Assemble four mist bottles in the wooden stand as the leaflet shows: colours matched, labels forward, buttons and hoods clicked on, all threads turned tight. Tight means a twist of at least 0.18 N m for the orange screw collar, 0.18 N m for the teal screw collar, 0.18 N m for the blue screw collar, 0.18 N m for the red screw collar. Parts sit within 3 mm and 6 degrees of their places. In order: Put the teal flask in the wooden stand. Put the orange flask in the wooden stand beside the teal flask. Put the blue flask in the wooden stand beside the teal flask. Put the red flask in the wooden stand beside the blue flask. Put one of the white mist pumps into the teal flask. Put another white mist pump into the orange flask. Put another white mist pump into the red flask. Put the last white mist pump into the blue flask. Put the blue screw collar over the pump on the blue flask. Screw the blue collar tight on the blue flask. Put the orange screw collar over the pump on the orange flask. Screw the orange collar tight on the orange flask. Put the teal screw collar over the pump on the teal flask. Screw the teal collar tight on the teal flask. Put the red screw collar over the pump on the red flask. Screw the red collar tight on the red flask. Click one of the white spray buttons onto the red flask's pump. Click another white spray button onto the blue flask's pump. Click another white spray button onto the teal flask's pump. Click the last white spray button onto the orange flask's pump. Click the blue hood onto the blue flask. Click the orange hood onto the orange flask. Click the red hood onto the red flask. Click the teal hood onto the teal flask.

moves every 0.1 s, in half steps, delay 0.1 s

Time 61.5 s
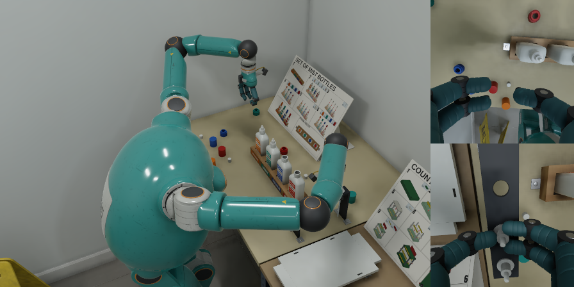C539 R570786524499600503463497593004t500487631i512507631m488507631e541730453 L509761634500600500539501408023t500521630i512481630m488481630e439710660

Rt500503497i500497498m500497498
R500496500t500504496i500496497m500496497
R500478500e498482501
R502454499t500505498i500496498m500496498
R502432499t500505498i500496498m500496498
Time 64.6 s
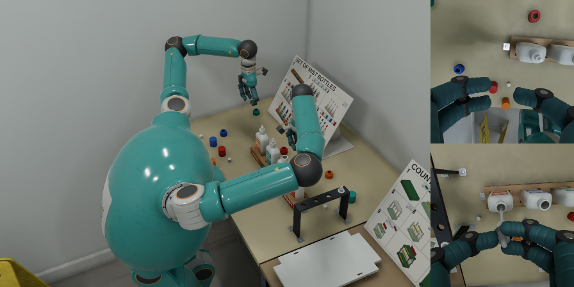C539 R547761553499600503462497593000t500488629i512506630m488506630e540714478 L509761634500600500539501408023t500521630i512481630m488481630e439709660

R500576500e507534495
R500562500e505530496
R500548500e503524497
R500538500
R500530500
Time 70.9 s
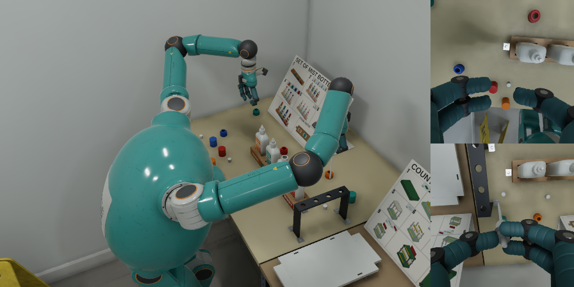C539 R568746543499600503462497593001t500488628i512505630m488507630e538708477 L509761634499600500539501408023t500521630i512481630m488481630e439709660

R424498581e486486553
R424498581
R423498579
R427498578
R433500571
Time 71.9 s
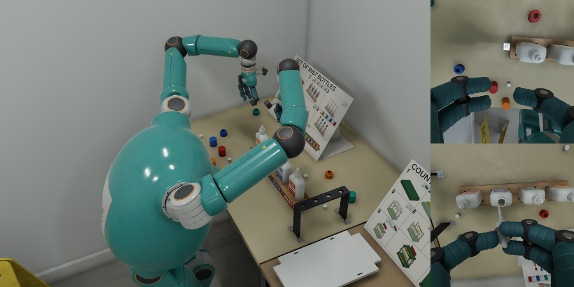C539 R538749575499600503462497593001t500488628i512505630m488507630e531707500 L509761634499600500539501408023t500521630i512481630m488481630e439710660

hold
hold
R502514506
R502528512e499510509
R501538508e502512506
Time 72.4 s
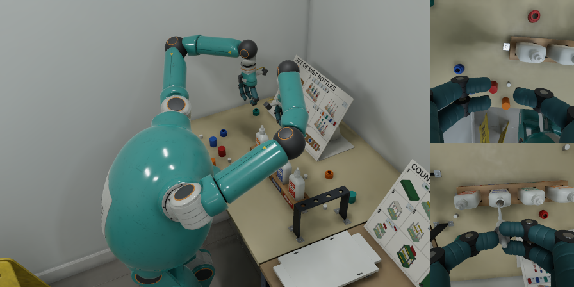C539 R538752576499600503462497593001t500488628i512505630m488507630e531708501 L509761634500600500539501408023t500521630i512481630m488481630e439709660

R499544503
R499562498
R499574496
R500578496
R500576496
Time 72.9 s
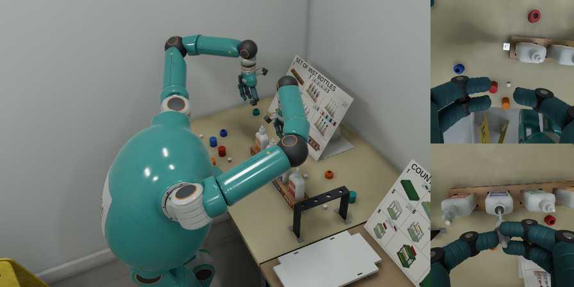C539 R538769576499600503463497593001t500488628i512505630m488507630e534717499 L509761634499600500539501408023t500521630i512481630m488481630e439709660

R499564498e507528497
R497552499
R499538498
R499530498
R500524500
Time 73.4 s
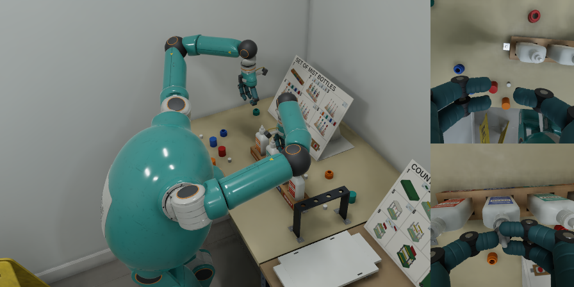C539 R538782575499600503463497593001t500488628i512505630m488507630e536724499 L509761634500600500539501408023t500521630i512481630m488481630e439709660

R500522500
R500514500
hold
R500500500
hold
Li500500501
Lt500506506i500494506m500494506
Lt500522516i500477516m500477516
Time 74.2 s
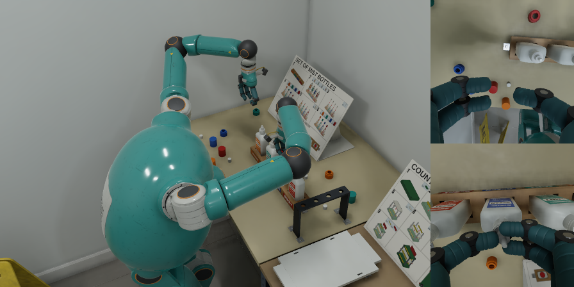C539 R538785575499600503463497593001t500488628i512505630m488507630e536725499 L509761634500600500539501408023t500521629i512480630m488481630e439709660

Lt500540517i500458517m500458517
Lt500543511i500453510m500453510
Lt500531502
Lt500520498i500483498m500482498
hold
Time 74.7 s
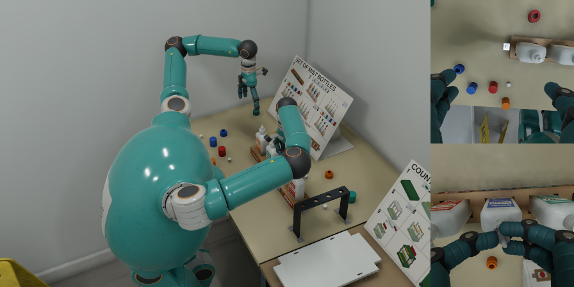C539 R538785575499600503463497593001t500488628i512505630m488507630e536725499 L509761634500600500539501408121t500568647i512430648m488430648e439709660

hold
L486508514500494500500t500496499i500503499m500504499
Rt500501499i500501499m500499499 L470518529500490500500t500488500i500512500m500512500
R500496500t500496501i500508501m500506501 L453534544500486500500
R500490500t500492502i500513501m500511501 L441548553500482500500t500490500i500511500m500511500
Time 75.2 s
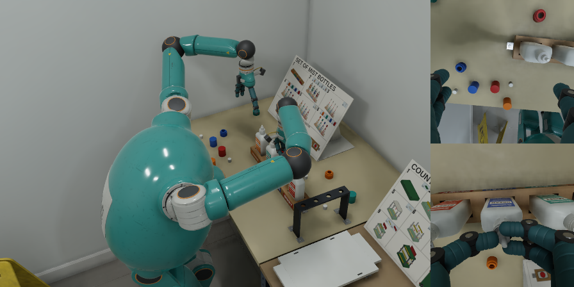C539 R538785575499600503463497593002t500488629i512506630m488508630e536725499 L505764638500600500544501410116t500567646i512434647m488434647e431709659

R500472500t500491502i500513501m500511500 L436556557500482500500t500493499i500510499m500511499e421496484
R501456497t500494500 L436560557500482500500t500494499i500510499m500511499e428498481
R511446479i500504500 L440564555499482498500t500495500i500511500m500511500e441496480
R521448455t500500499 L443572552500480500500t500494500i500512500m500513500
R535458429 L451578545500480500500t500493500i500512500m500513500
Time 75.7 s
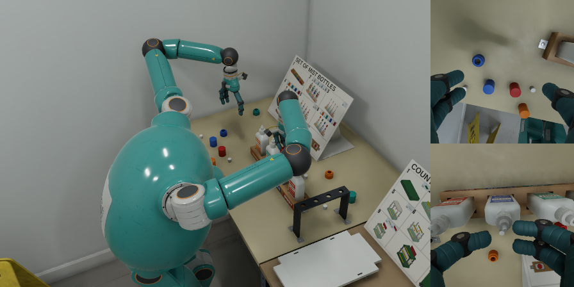C539 R540775572499600503463497593023t500480629i512519631m488519630e537719494 L488780654500600500559500419090t500557646i512449647m488450646e414707654

R544476410498500501500 L459586537500480500500t500492500i500512500m500512500
R550482401e518488409 L471586526502482499500t500491500i500505500m500505500
R549484400497500499500e512488410 L479582519502484499500t500491500i500505500m500504500
R547486400e506492410 L488564509500488500500t500491500
R547486400e501494414 L495544504500492500500t500502500i500501500m500501500
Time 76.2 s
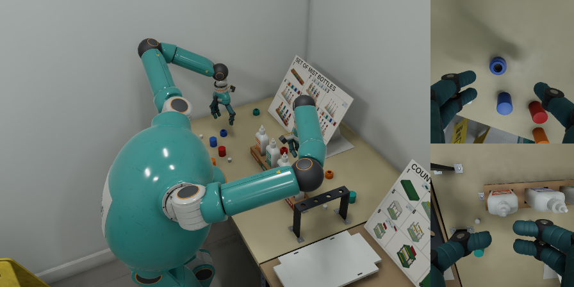C539 R552768547500600502463498593022t500480629i512519631m488519630e541716469 L479803661500600500571500430066t500545646i512462647m488462646e415707655

R549488400498500501500e496494418 L500524500t500498500i500504500m500504500
R549486400 Lt500497500i500501500m500501500
R549484400
R549486400497500499500 Lt500495500i500499500m500499500
R550486401 Li500502500m500502500
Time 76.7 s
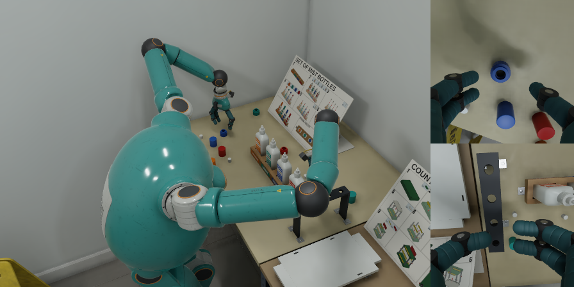C539 R565764520500600502463498593022t500480629i512519631m488519630e538716447 L479807661500600500573500432059t500540646i512464647m488464646e417707656

R550486401 Li500499500m500499500
R549486400498500501500e478492444
R549488400
R547486400497500499500
R549486400
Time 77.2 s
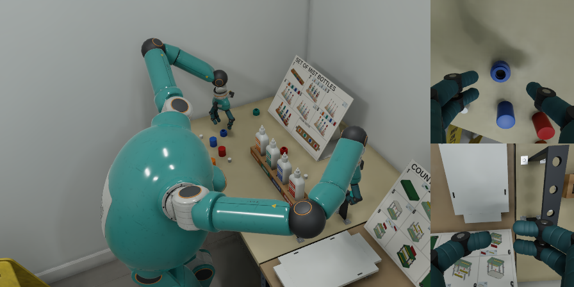C539 R578761493499600501462499593022t500480629i512519631m488519630e532715432 L479807661500600500573500432058t500538646i512463647m488463646e417707655

R550484401
R550486401497500499500
R547490405e489494483
R543496411e493496488
R531506436e494504490
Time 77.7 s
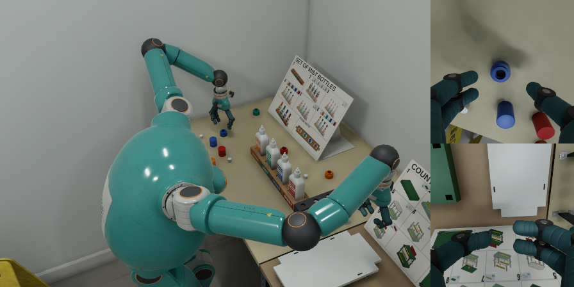C539 R591757466500600501462499593022t500480629i512519631m488519630e529715426 L479807661500600500573500432058t500538646i512463647m488463646e417707656

R518518463e497510493
R509510484497500499500e499502498
R502504495
hold
hold
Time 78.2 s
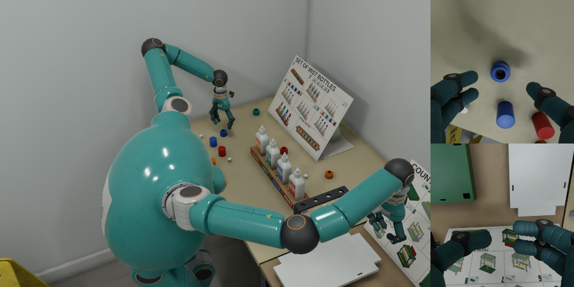C539 R594759459500600500462500593022t500480629i512519631m488519630e529716425 L479807661500600500573500432058t500538646i512463647m488463646e417707656

L500518500t500496500i500504500m500504500
L501536502t500495500i500505500m500505500
L501544502t500495500i500505500
L498542501t500495500i500505500m500505500
L500534500t500495500i500505500m500505500
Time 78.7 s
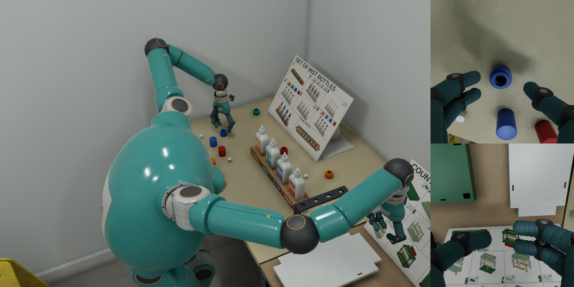C539 R594759459500600500462500593022t500480629i512519631m488519630e529716425 L479814662499600499573500432049t500534646i512467647m488467646e422709658

L500524500t500495500i500505500m500505500
L500516500t500494500i500505500m500505500
L500510500t500494500i500505500m500505500
Lt500494500i500505500m500505500
Lt500494500i500505500m500505500
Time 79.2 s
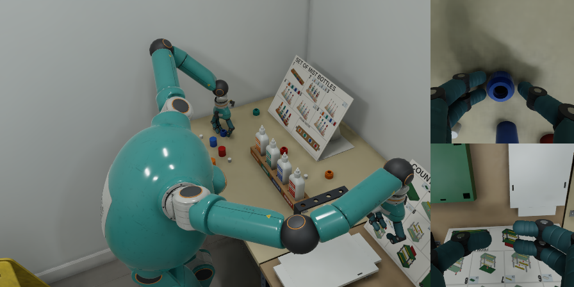C539 R594759459500600500462500593022t500480629i512519631m488519630e529716425 L479820662500600499573500432034t500526646i512474647m488474646e424710659

Lt500494500i500505500m500505500
Lt500494500i500505500m500505500
L500496500t500498499i500502499m500501500
L500476500500498500500t500494497i500504498m500504498
L501452497500496500500t500490495i500508497m500507497
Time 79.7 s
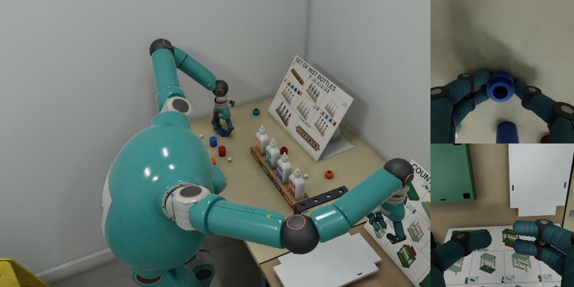C539 R594759459500600500462500593022t500480629i512519631m488519630e529716425 L479819662500600500573500432027t500522646i512478647m488478647e424710658

L505424490500492500500t500488496m500508498e457490482
L510408481500488500500i500508498m500508498e454492481
L518406463500486500500t500490497e466492485
L525412443500484500500i500509498e484496493
L533432425501484502500
